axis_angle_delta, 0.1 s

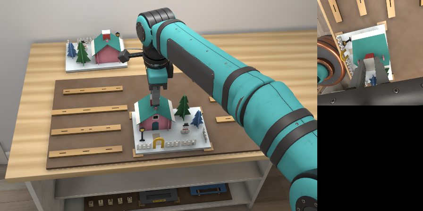R 573 412 136, -6 -1 -100, 95 30 -6, 20. Camera -108 299 841, 67 10 -73, 18 -98 3

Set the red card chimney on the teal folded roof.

position: 0.0 0.0 -0.1; gripper: 1.7
